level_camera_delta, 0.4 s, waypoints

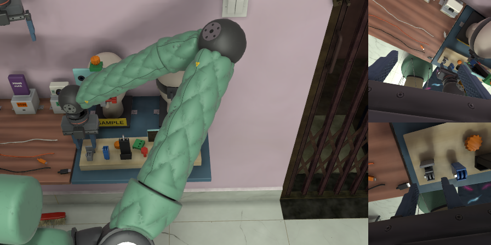R -339 1080 920, 1 100 0, 100 -1 5, 42. L -523 749 1054, 0 100 0, 96 0 27, 110. Camera 1184, -1 73 69, 100 1 0

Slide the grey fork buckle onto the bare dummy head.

R498513500500500500500 L498499498500500500500
